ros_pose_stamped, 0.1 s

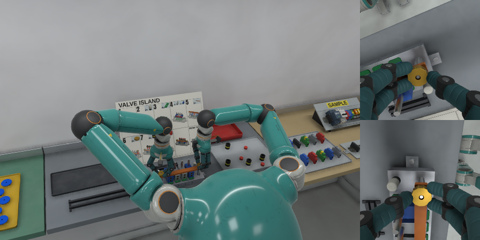R 370 -34 92, 0 0 -100, -100 -8 0, 16, tips 0 -17 145, 12 16 146, -12 16 147. L 368 144 92, 0 0 -100, 40 91 0, 16, tips 0 16 145, 12 -17 146, -12 -16 146. Base. Camera -485 438 982, 76 -32 -57, -35 -94 7
right_pose: {position: {x: 0.3698, y: -0.0338, z: 0.0919}, orientation: {x: -0.734, y: 0.679, z: 0.000, w: 0.000}}
right_gripper: {position: 0.0161}
right_thumb: {thumb_x: 0.0000, thumb_y: -0.0171, thumb_z: 0.1449}
right_index: {index_x: 0.0115, index_y: 0.0165, index_z: 0.1465}
right_middle: {middle_x: -0.0115, middle_y: 0.0158, middle_z: 0.1466}
left_pose: {position: {x: 0.3681, y: 0.1438, z: 0.0922}, orientation: {x: 0.207, y: 0.978, z: 0.000, w: 0.001}}
left_gripper: {position: 0.0161}
left_thumb: {thumb_x: 0.0000, thumb_y: 0.0164, thumb_z: 0.1450}
left_index: {index_x: 0.0115, index_y: -0.0172, index_z: 0.1462}
left_middle: {middle_x: -0.0115, middle_y: -0.0164, middle_z: 0.1464}
base: {forward: 0.0000, left: 0.0000, turn_left: 0.000}

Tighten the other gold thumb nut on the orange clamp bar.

right_pose: {position: {x: 0.3699, y: -0.0348, z: 0.0930}, orientation: {x: -0.537, y: 0.844, z: 0.000, w: 0.001}}
right_gripper: {position: 0.0011}
right_thumb: {thumb_x: 0.0000, thumb_y: -0.0029, thumb_z: 0.1391}
right_index: {index_x: 0.0115, index_y: 0.0049, index_z: 0.1424}
right_middle: {middle_x: -0.0115, middle_y: 0.0035, middle_z: 0.1418}
left_pose: {position: {x: 0.3681, y: 0.1433, z: 0.0922}, orientation: {x: 0.355, y: 0.935, z: 0.000, w: 0.001}}
left_gripper: {position: 0.0016}
left_thumb: {thumb_x: 0.0000, thumb_y: 0.0015, thumb_z: 0.1387}
left_index: {index_x: 0.0115, index_y: -0.0056, index_z: 0.1424}
left_middle: {middle_x: -0.0115, middle_y: -0.0044, middle_z: 0.1420}
base: {forward: -0.0002, left: -0.0003, turn_left: 0.000}
